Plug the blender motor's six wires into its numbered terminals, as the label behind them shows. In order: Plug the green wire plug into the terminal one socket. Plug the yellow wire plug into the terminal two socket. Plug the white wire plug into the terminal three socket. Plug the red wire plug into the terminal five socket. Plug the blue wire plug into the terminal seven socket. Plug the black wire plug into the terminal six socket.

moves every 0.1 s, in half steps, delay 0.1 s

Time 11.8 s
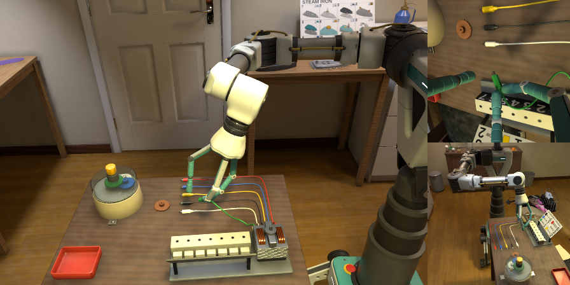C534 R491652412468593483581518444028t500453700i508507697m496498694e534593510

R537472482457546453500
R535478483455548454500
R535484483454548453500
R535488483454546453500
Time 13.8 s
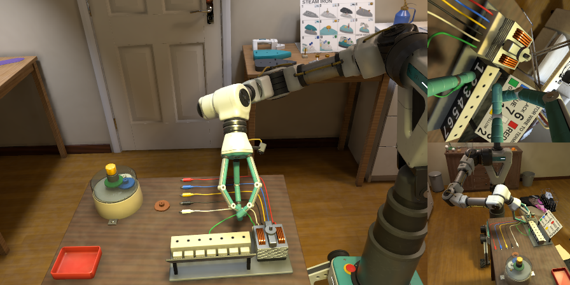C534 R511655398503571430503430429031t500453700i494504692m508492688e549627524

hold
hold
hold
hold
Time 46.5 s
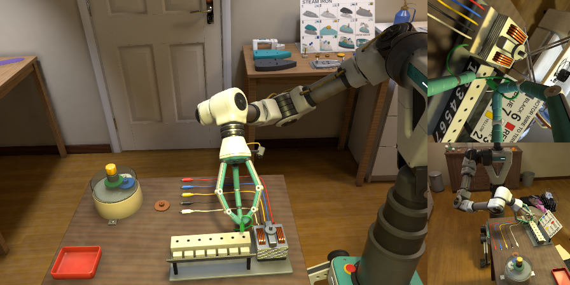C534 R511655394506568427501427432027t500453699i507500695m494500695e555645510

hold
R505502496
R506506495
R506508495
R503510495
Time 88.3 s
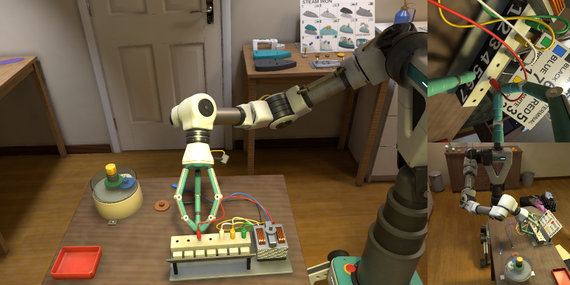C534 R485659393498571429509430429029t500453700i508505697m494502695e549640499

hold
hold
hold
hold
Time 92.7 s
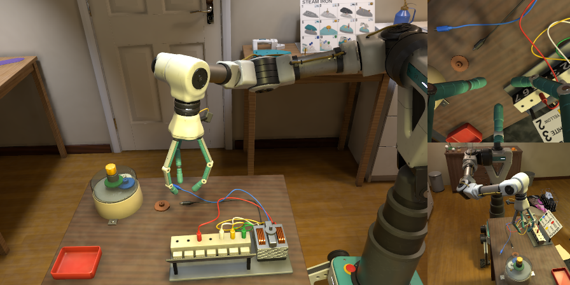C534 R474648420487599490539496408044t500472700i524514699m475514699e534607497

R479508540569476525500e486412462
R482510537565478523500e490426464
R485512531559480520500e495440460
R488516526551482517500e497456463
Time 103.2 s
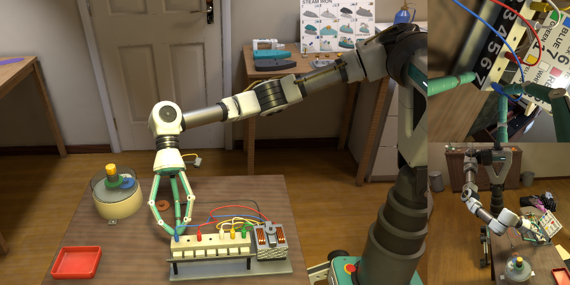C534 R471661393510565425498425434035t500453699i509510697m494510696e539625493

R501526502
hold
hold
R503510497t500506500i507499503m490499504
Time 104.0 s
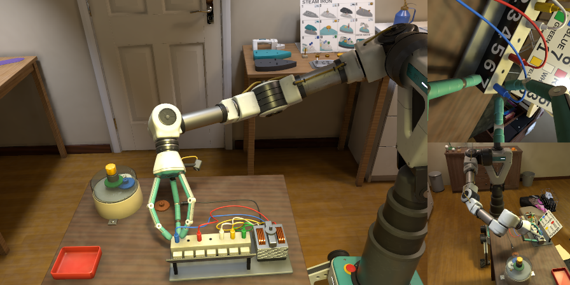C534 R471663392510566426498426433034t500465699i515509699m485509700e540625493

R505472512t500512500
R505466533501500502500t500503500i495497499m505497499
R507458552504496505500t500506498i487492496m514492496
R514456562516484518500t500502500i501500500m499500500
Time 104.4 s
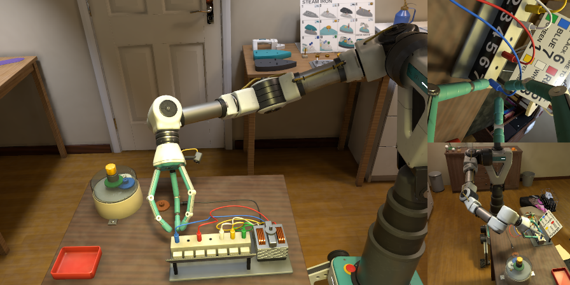C534 R471658395510567426498426433023t500475699i513507699m487507699e539624495

R517462562527470532500t500504500m495503501
R522472553537460542500t500502501
R524480546540456547500t500501500i501501500m499501500
R524488543543454550500t500511496i484491494m516491494
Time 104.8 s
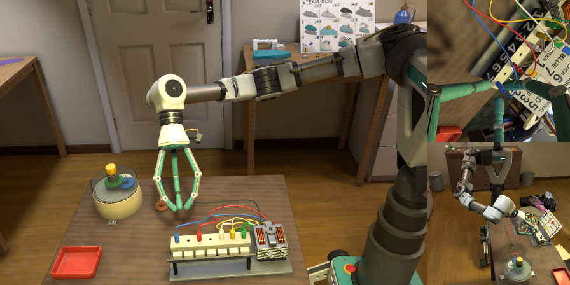C534 R474653407507579439523439424023t500480699i515508699m486508699e538617503

R524492540544452552500t500501500i500501500m499500500
R525498539544452552500t500505499i495498499m504497499
R527502537544452552500t500496502i509506503m491506503
R528506539544454552500
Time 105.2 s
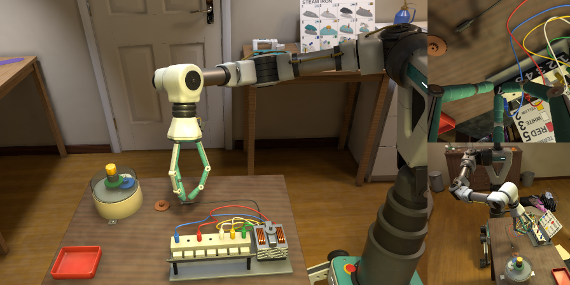C534 R477653417492593464562476426012t500485698i509506698m490505698e537607511

R528510539543454550500i506503502
R528514536545454549500t500499501
R527520535545454549500
R527522532543454550500
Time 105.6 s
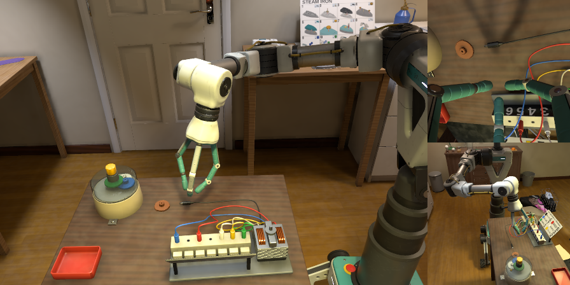C534 R480655424474595481580511441022t500482699i515509699m485509699e537603516

R526526530543456550500
R523526527540458547500
R521526524538460544500
R517526520533464538500
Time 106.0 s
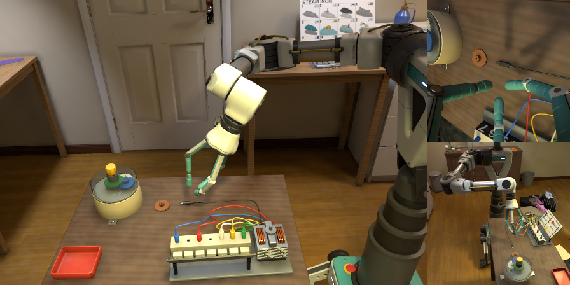C534 R482660431447585494583550474022t500482700i515509700m485509699e539599522

R516526518529468533500
R513528515526474528500
R509532513524478524500
R505536512516484518500
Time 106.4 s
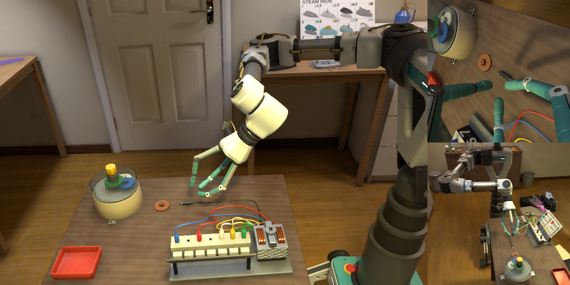C534 R483664434433574497574567497022t500482700i515509700m485509699e540599525

R502538509510490512500
R500530506
R500520503
R500510500
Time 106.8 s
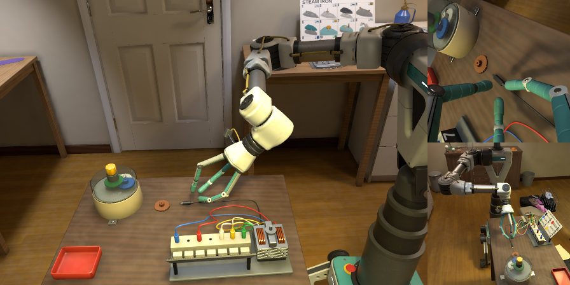C534 R483669436429571497571571504022t500482700i515509700m485509699e541601525

hold
R502500499
hold
hold
R485512497t500498500i502501500m498501500
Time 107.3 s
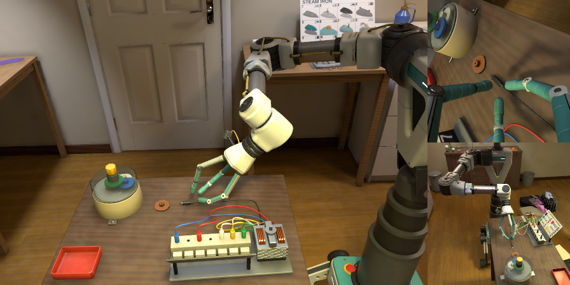C534 R483670436429571497571571504022t500482700i515509700m485509699e541602525

R469528495500498500500
R468540496
R476542497
R490528498
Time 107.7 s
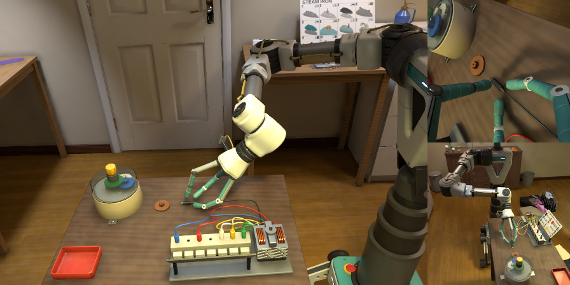C534 R478675435430571496571570504026t500480700i517510700m484510699e541604525

hold
hold
Ri500505502m498505502
Ri500506502
Rt500487500i487497500m514495499
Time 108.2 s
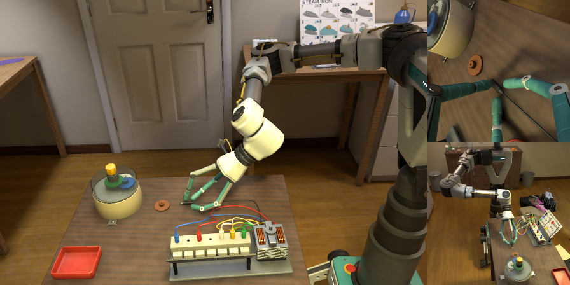C534 R478677435429571496570571504023t500480700i517505698m485506698e541606524

Rt500485500i479494492m520492492
Rt500485501i482495493m517494493
Rt500484500i492503497m509499496
Ri492503498m510500496
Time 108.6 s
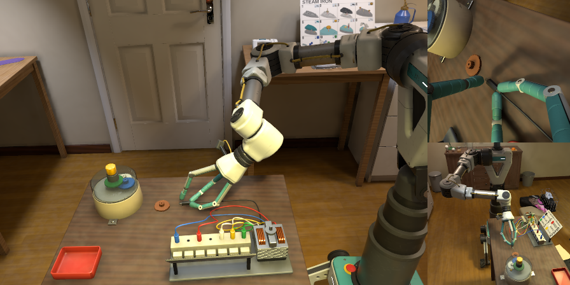C534 R477678435430571496571571504019t500466700i507500696m493500695e541606524

Rt500492499i492503498
Rm509498497
Ri492503499
hold
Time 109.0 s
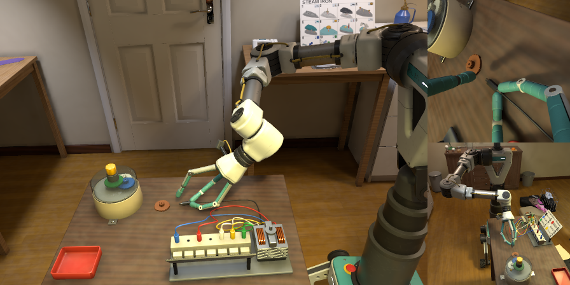C534 R477678435429571496571571504028t500453699i508501696m494501695e541606524

Ri493503499
hold
hold
R502490499e498490501
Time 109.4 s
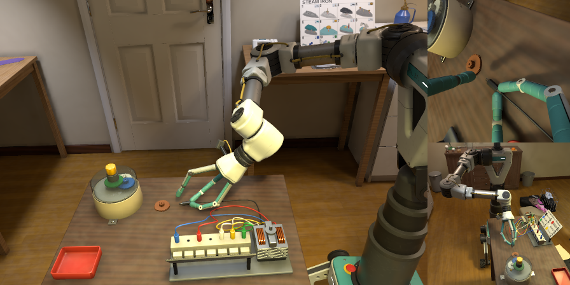C534 R477678435429571496571571504028t500453699i508501697m494501695e541606524

R502476496
R501452492499502498500
R500432484495506494500
R498416476486516483500i489497496m510497496
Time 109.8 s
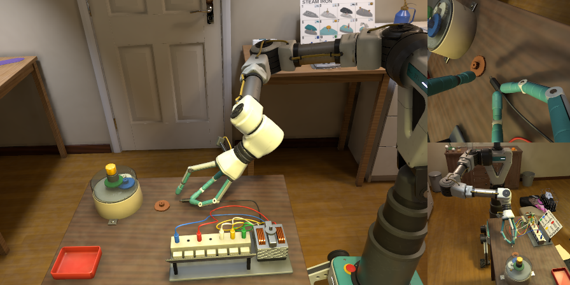C534 R477673435430571496571570503028t500453699i508505698m495500695e541604524

R497414469472528471500i487495494m511497495
R494422463463538460500i485494494m512498495
R491432462458544454500i486493494m512500496e487490472
R491444462457546453500i487493495m511503497e488496471
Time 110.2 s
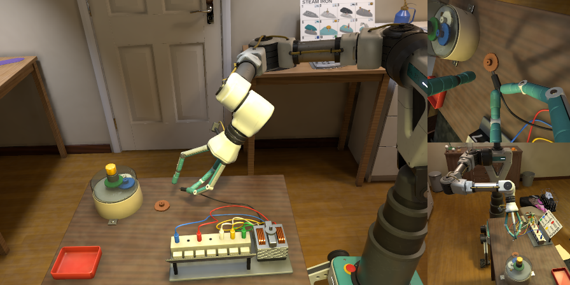C534 R477660430442582495581556481028t500453699i507505697m496496694e539599521

R493450461455546451500i489493495m509505498
R495456460455546451500
R493460458455546451500
R492466457457546453500
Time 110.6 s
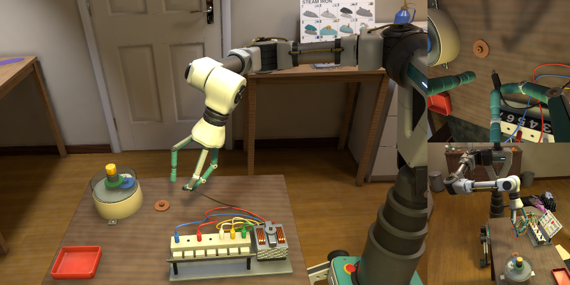C534 R477653423466593485582522447028t500453699i507505697m496496694e537599515

R493472458457546453500
R495478457457546453500
R495482460457546453500
R496488459457546453500
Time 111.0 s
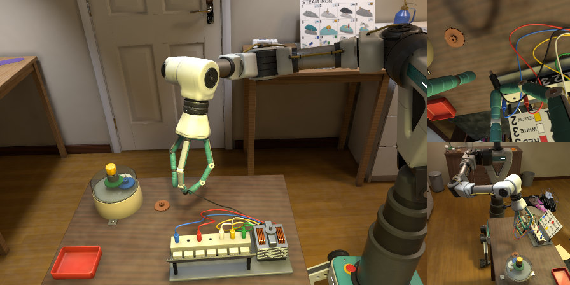C534 R477649415486594467565484426028t500453699i507504697m496497694e536603510

R496494461457546453500
R496500464459544456500
R498504467460540460500
R500506469464536465500
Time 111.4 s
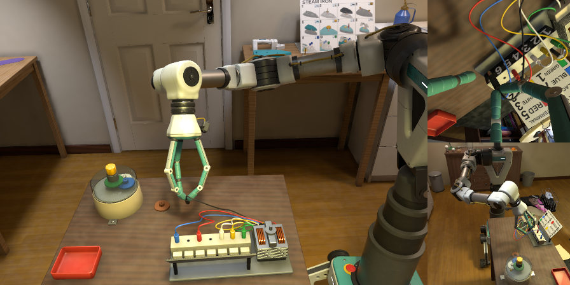C534 R477647407500585447535450421027t500453699i508504697m496497694e537611507

R501510470470532468500
R501516467475526474500
R501524465480520480500
R503530466487514488500
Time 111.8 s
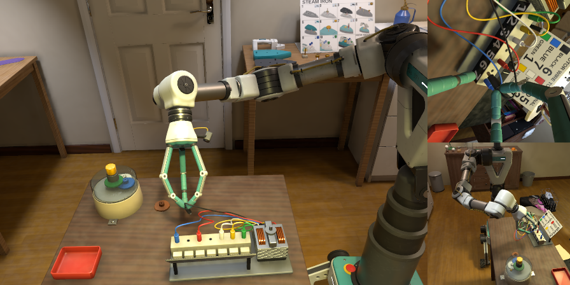C534 R477649400504573431508431428027t500453699i508504697m496498694e540621506

R502532472
R501528480
R501520486
R502510493
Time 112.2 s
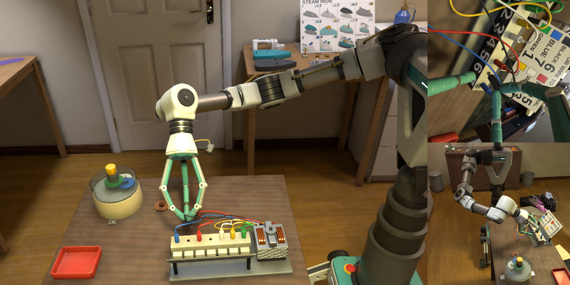C534 R477654396504570429503429430027t500453699i508504697m496498694e541624504

hold
hold
hold
R504498499497500508500
R506500500492500515500
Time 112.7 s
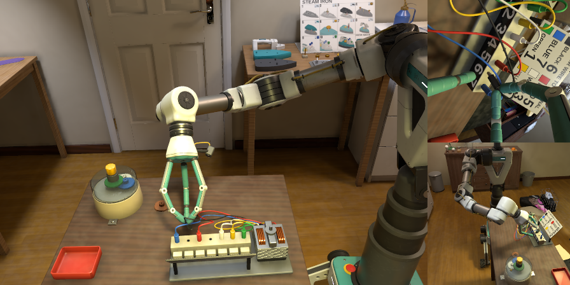C534 R477655396504570429503429430027t500453699i508504697m496498694e541625503

R507502502487502525500
R507502502481502530500
R508504503479504534500
R507504502479504534500
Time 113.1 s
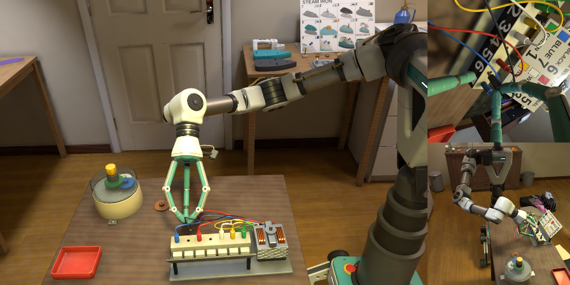C534 R477655396493564424513425436027t500453699i508504697m496498694e547633511

R507502502484502527500
R504502502487502519500
R503500500494500511500
hold
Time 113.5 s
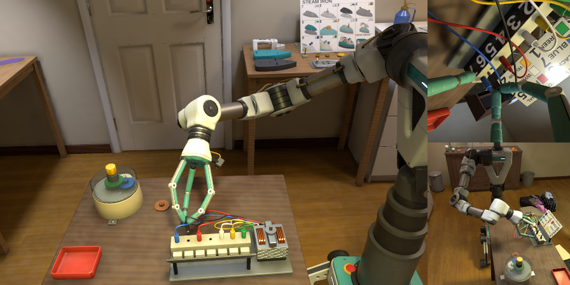C534 R477655396484555418523422442027t500453699i508504697m496498694e552638515

hold
hold
R505500490497506500500
R507502484496512501500
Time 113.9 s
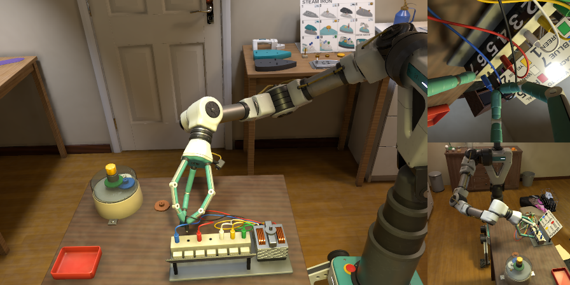C534 R477655396482554418525422443027t500453699i508504697m496498694e553639515

R509504477496516501500
R509502477497514503500
R507504478498510501500
R506506482
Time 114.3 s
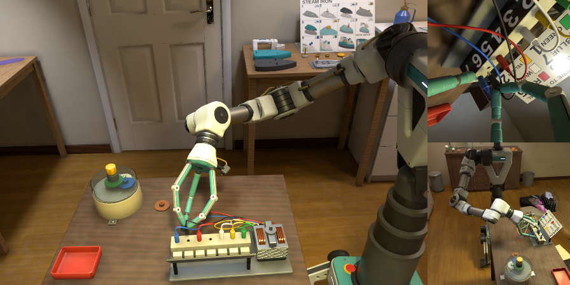C534 R478656393475552418521420443027t500453699i508504697m496497694e554642516

R504506489
R503506492
R503508497
R503508497
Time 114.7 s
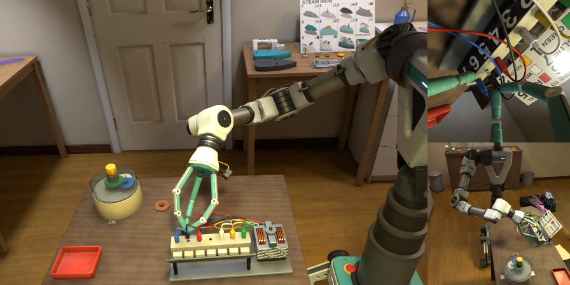C534 R478657392474551418520420443027t500453699i508504697m496498694e554642515

R502510499
R502510499
hold
hold
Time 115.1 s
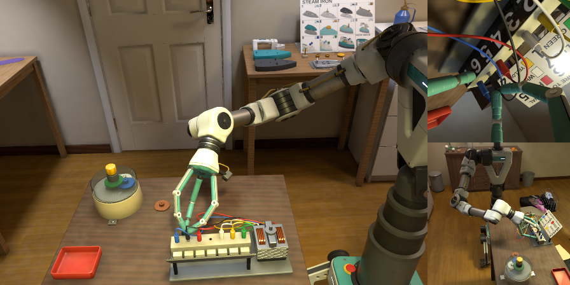C534 R478658392474551418520420443027t500453699i507505697m495499694e555643515

hold
R502504499502498493500
R500502497503496485500
R497502497506492476500
R496502498506488474500
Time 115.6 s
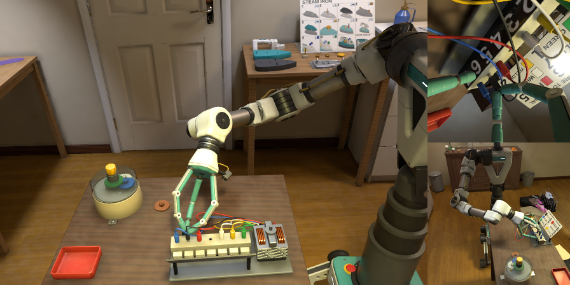C534 R478659392476552418518420443028t500453699i507506697m495500695e554642514

R496502498509486474500
R496504498511486472500
R497504497512488477500
R499504496511490482500
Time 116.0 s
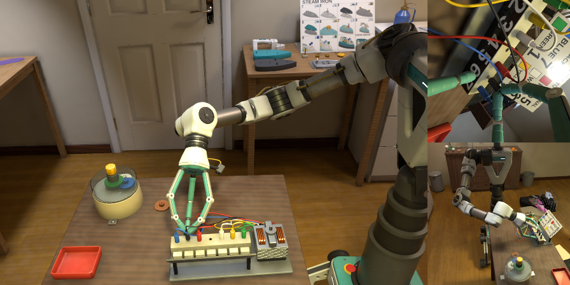C534 R478659392491558419510420441028t500453699i507506697m494501695e549637509

R500506497508492488500
R502506499
hold
hold
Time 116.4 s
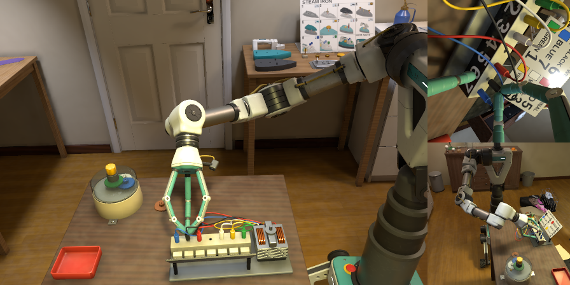C534 R478659392500562422507422438029t500453699i507506697m494503695e545633504

hold
R504510499
R504516502
R505522503
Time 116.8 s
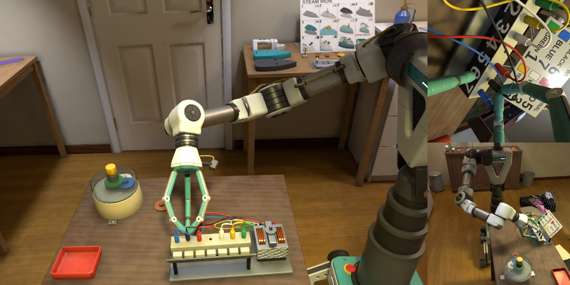C534 R478660392500562422506422438029t500453699i507506697m494504695e545633504

R505524503
R505522503i489490495m512494496
R504520502m512492495
Ri490487495
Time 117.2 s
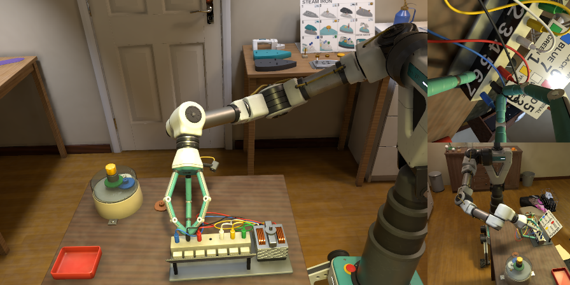C534 R478661393500562421507421438033t500453699i506509697m493508696e546634505

hold
Ri490488495m513490495
hold
R503522500
R503528503
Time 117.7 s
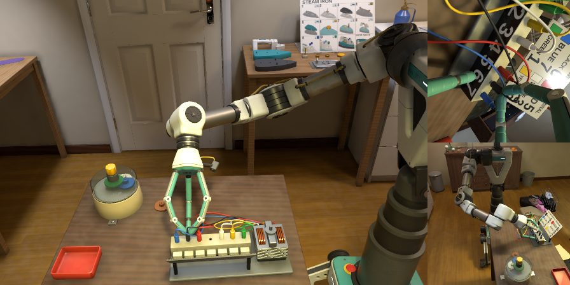C534 R478661393500561421507421439033t500453699i507509697m493508696e546634505

hold
hold
R504520499
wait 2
R503510495511500498500t500506500i507499502m493501503
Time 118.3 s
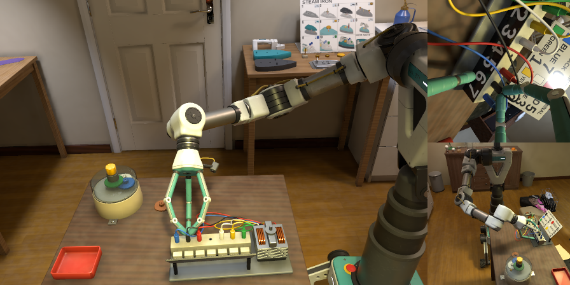C534 R478662393500561421507421439033t500453699i507509697m493507696e546635505

R501500492519500497500t500511500
R500488487519500497500t500512500i507498502
R501476486t500512500m497500501
R502470496t500512500
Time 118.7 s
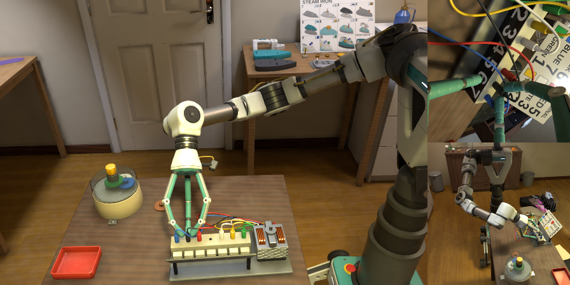C534 R478662393501567426506426433029t500465699i512507698m488507699e544631504

R503462510t500502500i497500500m504498500
R505448533502498499500t500505500i510507501m491507501
R507432554504496499500i511507501m489507501
R512420572509488498500t500504500i510506501m490508500
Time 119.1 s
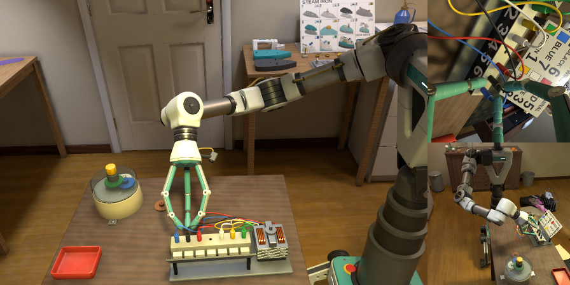C534 R478656396501569427505427432029t500473699i515509699m483508700e543628505

R517420581516482497500i507504501m497502500
R521434580519478494500i501500500m501500500
R522450571519478494500i499499500m502499500
R521468556513484497500
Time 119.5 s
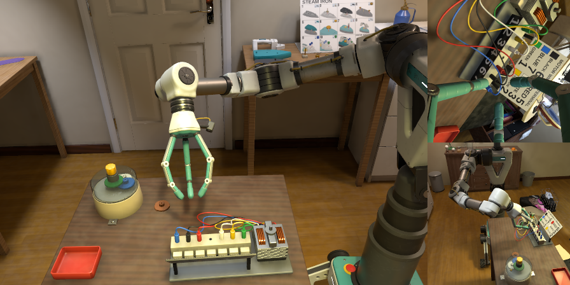C534 R481644410509574434511433427038t500476699i523513700m478513700e540619511

R518480540509490498500e499488511
R513492521
hold
hold
